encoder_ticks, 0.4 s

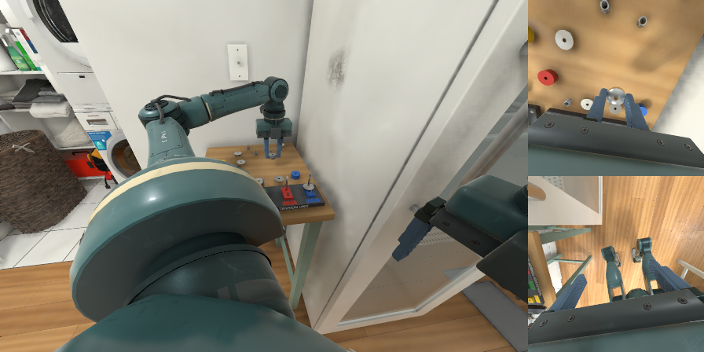R joints 111 5 -77 105 -66 98 -76, 283 56 167, 0 0 -100, 0 -100 0, 110. L joints 57 98 -49 95 95 -98 72, 329 564 74, 0 1 -100, 95 -30 0, 32. Torso joints 255. Base. Head 65 36. Camera 67 79 379, 34 73 -59, 90 -43 0
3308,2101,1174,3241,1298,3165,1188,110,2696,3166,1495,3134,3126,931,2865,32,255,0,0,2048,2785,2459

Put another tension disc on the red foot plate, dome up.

3307,2101,1174,3241,1297,3165,1188,110,2719,3174,1551,3327,3190,879,3063,24,255,0,0,2048,2784,2459
